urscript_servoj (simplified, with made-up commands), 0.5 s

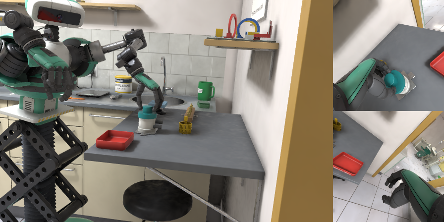R joints 56 129 -39 129 112 -50 13, 366 -413 189, 0 0 -100, 100 0 0, 28, tips 15 26 124, 24 68 125, 6 68 125, -10 40 66, -21 39 60. L joints 120 24 -107 108 70 -72 88, 499 -13 99, 0 0 -100, -100 2 0, 44, tips 15 -17 125, 21 -76 125, 4 -76 126, -12 -77 122, -27 -79 110. Torso joints 241. Base. Camera 893 -1155 348, -26 94 -21, 96 28 6
right: servoj([0.9797, 2.2576, -0.6841, 2.2466, 1.9492, -0.8783, 0.2241])
right: rq_move(181)
right: set_thumb([0.015, 0.026, 0.124])
right: set_index([0.024, 0.068, 0.125])
right: set_middle([0.006, 0.068, 0.125])
right: set_ring([-0.010, 0.040, 0.066])
right: set_little([-0.021, 0.039, 0.060])
left: servoj([2.1030, 0.4213, -1.8728, 1.8917, 1.2253, -1.2595, 1.5358])
left: rq_move(139)
left: set_thumb([0.015, -0.017, 0.125])
left: set_index([0.021, -0.076, 0.125])
left: set_middle([0.004, -0.076, 0.126])
left: set_ring([-0.012, -0.077, 0.122])
left: set_little([-0.027, -0.079, 0.110])
set_torso([0.241])
set_base([0.000, 0.000, 0.0000])

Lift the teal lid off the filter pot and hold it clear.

right: servoj([0.9776, 2.2569, -0.6847, 2.2470, 1.9470, -0.8769, 0.2253])
right: rq_move(180)
right: set_thumb([0.015, 0.026, 0.125])
right: set_middle([0.006, 0.069, 0.125])
right: set_little([-0.022, 0.039, 0.059])
left: servoj([1.9449, 0.6356, -1.7587, 1.8014, 1.6565, -0.8468, 0.1675])
set_base([0.000, 0.000, -0.0003])
